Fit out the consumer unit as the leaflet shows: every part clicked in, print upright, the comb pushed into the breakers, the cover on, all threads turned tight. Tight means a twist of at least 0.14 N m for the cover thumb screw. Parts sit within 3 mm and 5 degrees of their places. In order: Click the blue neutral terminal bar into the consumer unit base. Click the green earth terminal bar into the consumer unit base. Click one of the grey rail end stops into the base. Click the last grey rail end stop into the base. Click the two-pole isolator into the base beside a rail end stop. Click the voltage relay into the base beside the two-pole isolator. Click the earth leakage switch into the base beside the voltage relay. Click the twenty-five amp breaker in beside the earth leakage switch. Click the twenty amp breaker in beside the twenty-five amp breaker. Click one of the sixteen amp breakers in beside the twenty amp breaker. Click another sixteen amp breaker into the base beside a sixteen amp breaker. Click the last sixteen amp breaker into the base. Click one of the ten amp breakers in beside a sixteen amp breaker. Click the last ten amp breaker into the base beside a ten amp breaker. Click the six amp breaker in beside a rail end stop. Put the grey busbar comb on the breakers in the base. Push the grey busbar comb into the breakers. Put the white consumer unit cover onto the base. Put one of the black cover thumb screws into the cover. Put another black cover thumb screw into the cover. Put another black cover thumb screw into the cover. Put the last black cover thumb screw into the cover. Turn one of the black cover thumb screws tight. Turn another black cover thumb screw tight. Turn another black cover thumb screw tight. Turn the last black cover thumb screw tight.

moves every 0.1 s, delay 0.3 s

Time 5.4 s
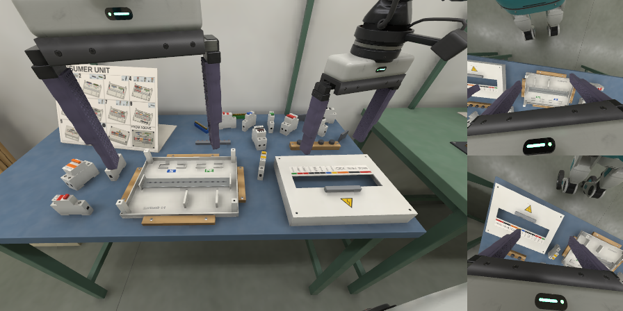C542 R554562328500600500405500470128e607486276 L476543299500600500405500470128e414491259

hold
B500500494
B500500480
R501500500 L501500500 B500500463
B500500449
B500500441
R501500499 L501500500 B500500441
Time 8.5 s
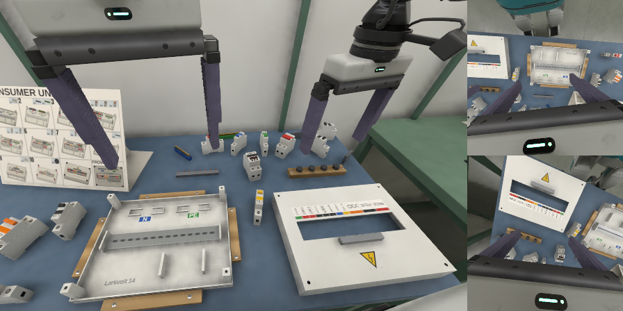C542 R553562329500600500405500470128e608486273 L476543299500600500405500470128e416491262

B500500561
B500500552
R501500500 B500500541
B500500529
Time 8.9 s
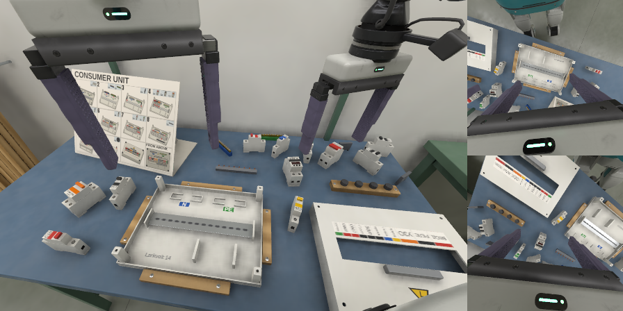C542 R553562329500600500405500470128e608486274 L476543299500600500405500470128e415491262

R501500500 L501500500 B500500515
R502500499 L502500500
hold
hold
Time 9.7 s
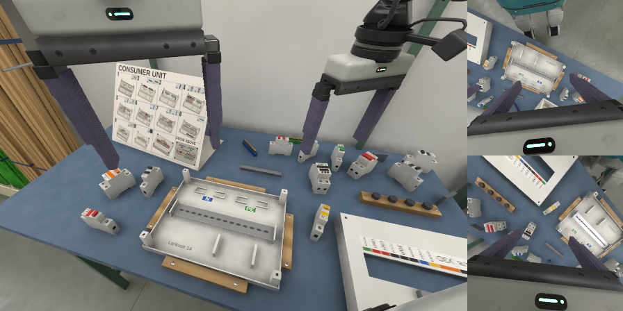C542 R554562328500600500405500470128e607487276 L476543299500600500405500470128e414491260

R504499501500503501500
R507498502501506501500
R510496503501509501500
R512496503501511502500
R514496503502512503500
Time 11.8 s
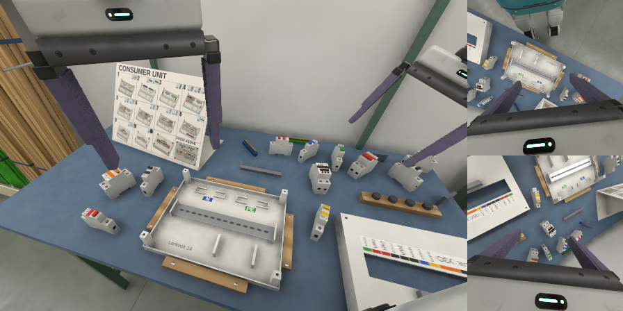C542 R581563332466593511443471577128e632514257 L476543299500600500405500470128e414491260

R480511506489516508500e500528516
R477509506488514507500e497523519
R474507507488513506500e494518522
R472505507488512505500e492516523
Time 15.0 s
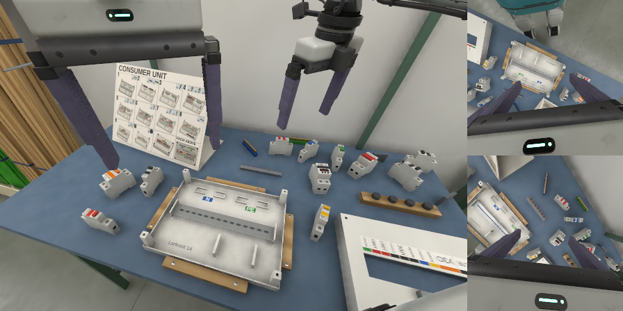C542 R543560351497600507588500547128e601504297 L476543299500600500405500470128e414491260

R476533533503500501460 L454517484
R472538539503500501500 L446519481e453516471
R470540541504500502460 L443520479e454518465
R470542542504500502460 L442521479e458522463
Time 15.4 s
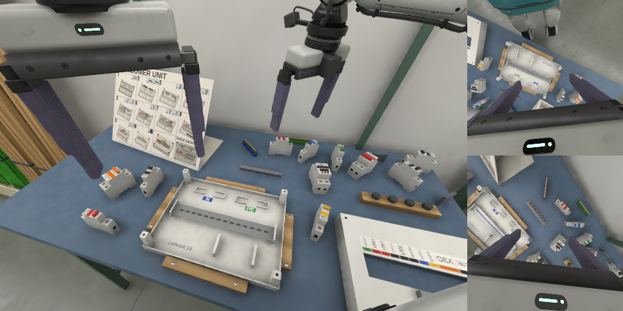C542 R539566356496600507588500547128e597505301 L468546297500600500405500470128e406493256

R472542541504500502461 L442521479e462525461
R474540537504500502500 L442520480e466527458
R477537532 L443520479e471528456
R483532524503500501500 L443521479e476528455
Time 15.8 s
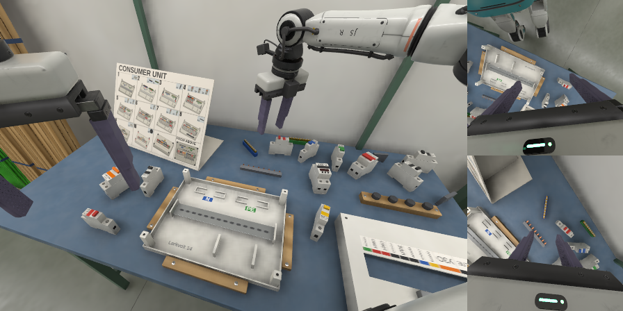C542 R528581372494599510588500547058e581513312 L447554289501600501405501470128e385502241

R488526517503500501500 L444522480e482527456
R494518511 L450522482
R497512505 L456521484
R499506502 L466520488
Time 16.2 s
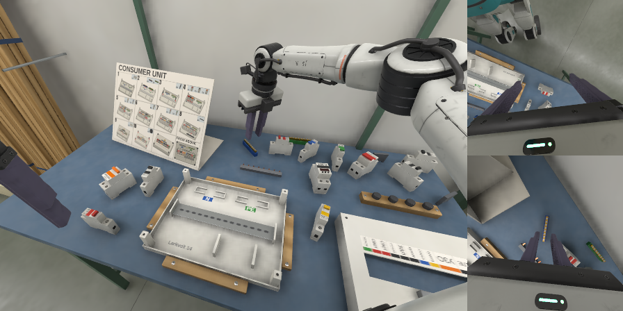C542 R517600387492599513588501547030e565524317 L418565278501600501405501470128e372515221

L476518492
L486514496
L493510498
L498505499
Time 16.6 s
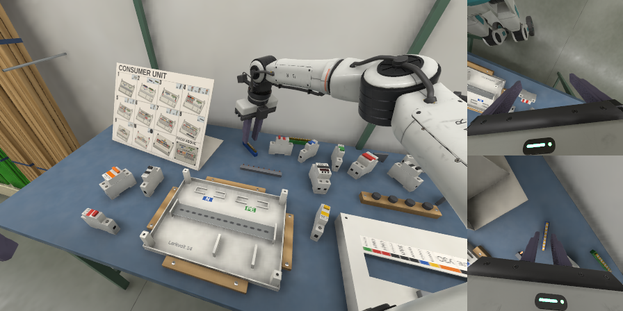C542 R515606390492599515588500547030e561528318 L398574271501600500405501470128e367525205

hold
hold
hold
hold
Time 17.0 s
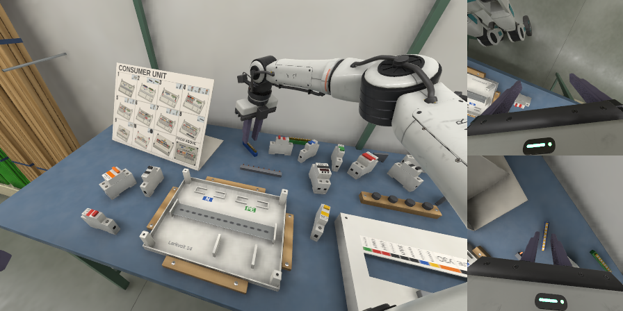C542 R515606390492599515588500547030e561528318 L394579270500600500405500470128e367528201

R500505500
R500511500501500500500
R500515500
R501516500
R501513500
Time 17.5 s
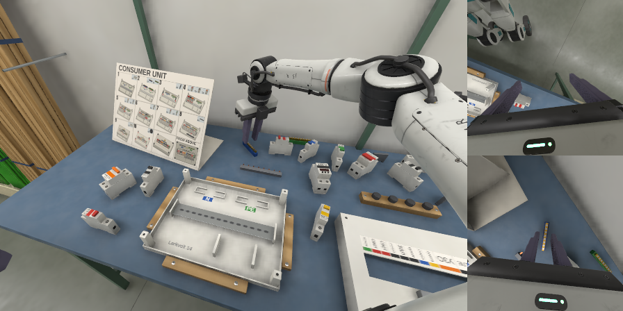C542 R515607391492599515588500547030e561528318 L394579270500600500405500470128e367528202

R500508500500500500470
hold
R500501500
hold
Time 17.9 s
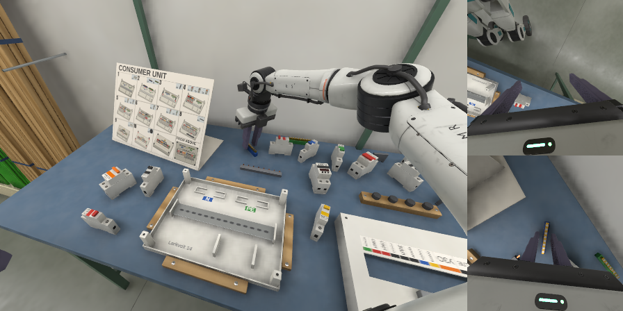C542 R515613390492598516588500547030e562531319 L394579270500600500405500470128e367528202

hold
hold
R500499500
R499495499
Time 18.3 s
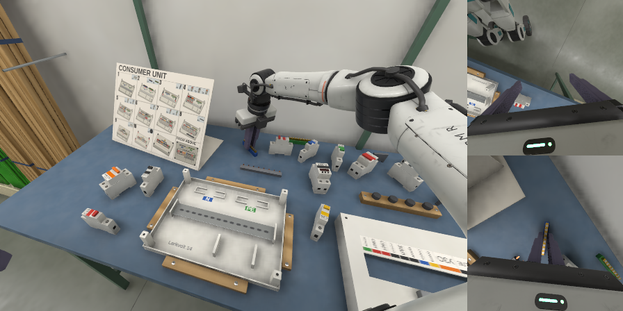C542 R515614390492598516588500547013e561532319 L394579270500600500405500470128e367528202

R497488496500498500500
R492482488501494500500
R485479477501490499500
R478483465502486498500
R472488456502482498500e510478495 L499500500
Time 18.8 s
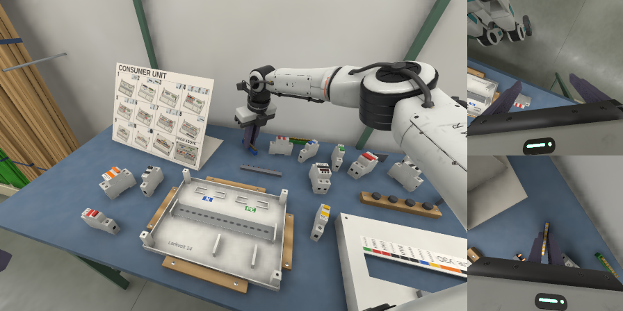C542 R515611390492598516588500548013e562530318 L394579270500600500405500470128e367528201

R469494452502479498500
R468498450502478498500
R468500450503478499500
R468501451503479499500
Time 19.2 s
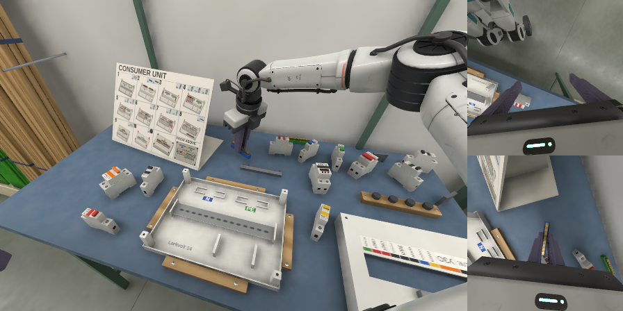C542 R504604373490598518573495569013e568521317 L394579270500600500405500470128e367528202

R471503455502481499500
R474505461502483500500
R480508468502487500500e490497500
R486510476501490500500e490498500
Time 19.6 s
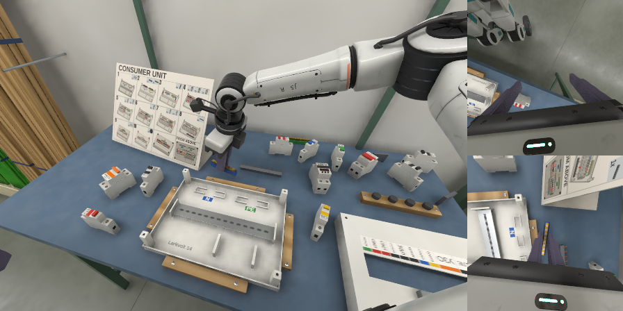C542 R491604353487597519549489586013e567516316 L394579270500600500405500470128e367528202

R491510486500494500500
R496509494500497500500
R499505498
hold
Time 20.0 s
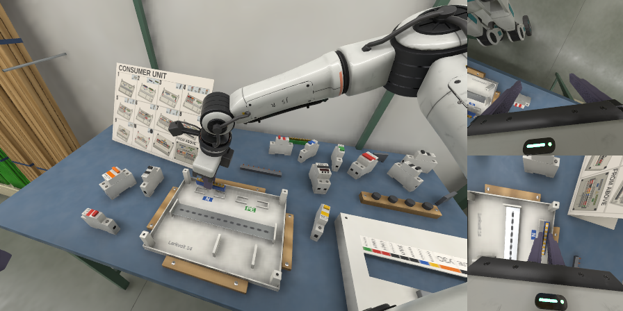C542 R481607338483597519529486595013e562514316 L394579270500600500405500470128e367528202

R500500500
hold
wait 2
R500503500500500501500
R500505500500501501500
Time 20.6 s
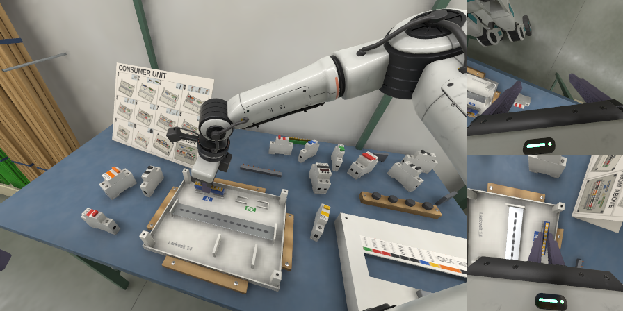C542 R481609337483597519527486595013e561515316 L394579270500600500405500470128e367528201

R501504499
R501502497
R501501498496500501500
R501502500492500501500
R500504501490500500500
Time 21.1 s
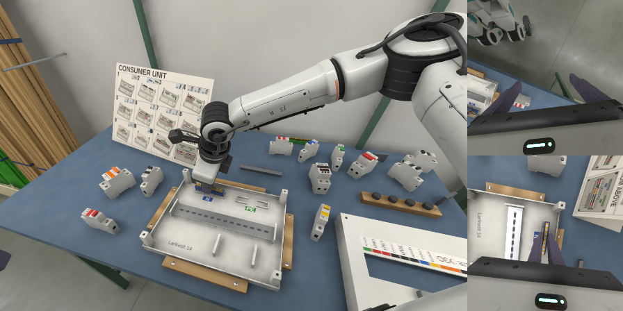C542 R481611337483597519528486595013e561516316 L394579270500600500405500470128e367528201

R499504501492499499500
R499506501496499499500
R499509501
R500512501
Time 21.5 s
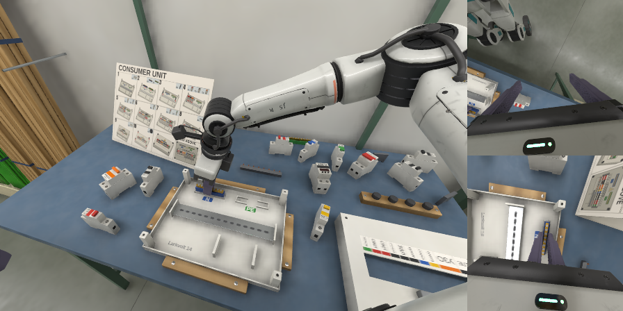C542 R481612336482598511528494596013e563520317 L394579270500600500405500470128e367528201

R500515501
hold
hold
R500510501
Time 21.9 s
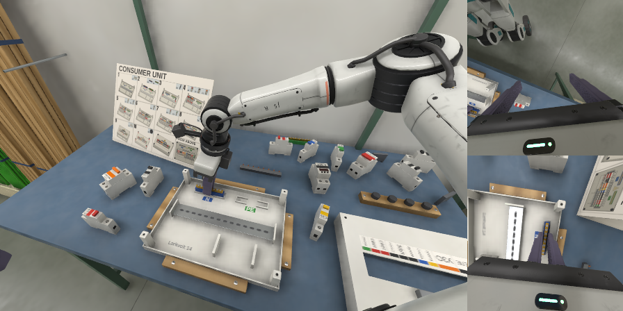C542 R481613337483598505527500596013e561522318 L394579270500600500405500470128e367528202

R500505501
R499501501
R499498501
R499497501
hold
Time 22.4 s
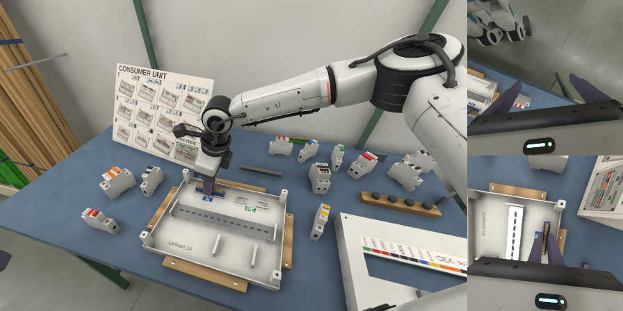C542 R481613337483598505527500596013e562521318 L394579270500600500405500470128e367528202

hold
hold
R500499500
R500501500499500500511
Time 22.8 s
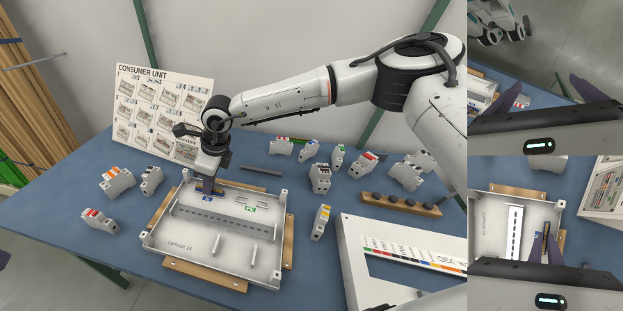C542 R481612337483598505527500596013e562521317 L394579270500600500405500470128e367528201

hold
hold
hold
hold
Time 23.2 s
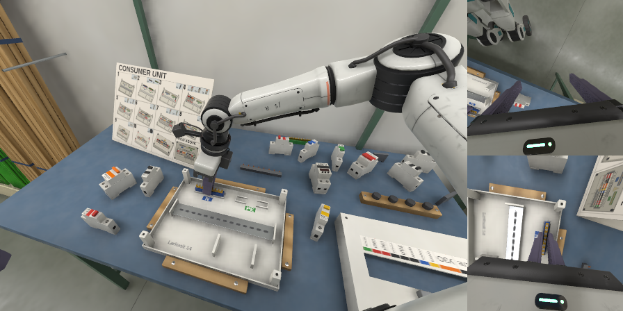C542 R481613337483598505527500596013e562521317 L394579270500600500405500470128e367528201

hold
R501499500
R501492500
R502482501500501500540
R509468506500505500540
R517458512500509501540e518478493
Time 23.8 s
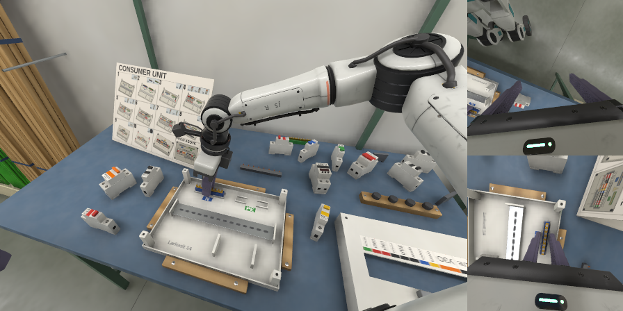C542 R481612337483598505527500596024e562521317 L394579270500600500405500470128e367528201

R528461521500514501540
R538472528500518501540
R543484533501521501536
R546492534501523501500
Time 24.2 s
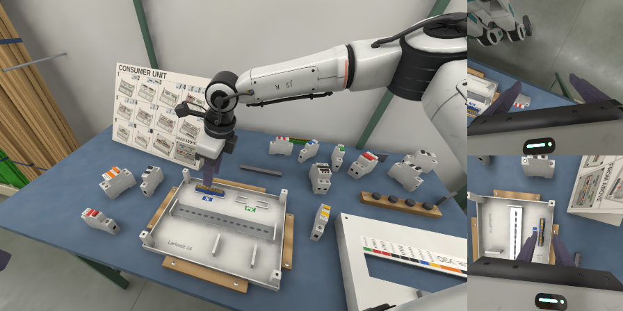C542 R485599340482598507534500594051e567515315 L394579270500600500405500470128e367528201

R546497534501524502500
R546500535502524501500e522500492
R546500536502523501500e519500492
R546500535502523501500e516502494
